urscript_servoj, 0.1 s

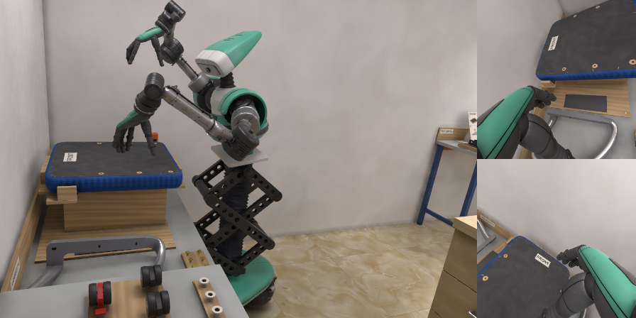R joints 141 7 -74 78 -89 107 -109, 424 73 641, 0 0 -100, 100 0 0, 96, tips 15 -12 123, 21 106 124, 4 106 125, -13 107 122, -28 104 102. L joints 69 68 -24 80 96 -104 -42, 485 442 406, -13 6 -99, -60 79 13, 96, tips 15 12 123, 21 -106 124, 4 -106 125, -13 -107 122, -28 -104 102. Torso joints 203. Base. Camera 612 1533 739, -37 -88 -30, -93 35 10
servoj([2.4673, 0.1283, -1.2962, 1.3625, -1.5524, 1.8642, -1.8961]) # right
rq_move(0) # right
set_thumb([0.015, -0.012, 0.123]) # right
set_index([0.021, 0.106, 0.124]) # right
set_middle([0.004, 0.106, 0.125]) # right
set_ring([-0.013, 0.107, 0.122]) # right
set_little([-0.028, 0.104, 0.102]) # right
servoj([1.1958, 1.1917, -0.4219, 1.3914, 1.6742, -1.8229, -0.7253]) # left
rq_move(0) # left
set_thumb([0.015, 0.012, 0.123]) # left
set_index([0.021, -0.106, 0.124]) # left
set_middle([0.004, -0.106, 0.125]) # left
set_ring([-0.013, -0.107, 0.122]) # left
set_little([-0.028, -0.104, 0.102]) # left
set_torso([0.203])
set_base([0.000, 0.000, 0.0000])

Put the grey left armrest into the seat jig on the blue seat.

servoj([2.4698, 0.1274, -1.2948, 1.3592, -1.5517, 1.8657, -1.8978]) # right
servoj([1.3585, 1.1208, -0.6547, 1.3000, 1.6906, -1.8131, -0.9247]) # left
set_base([0.000, 0.000, 0.0002])
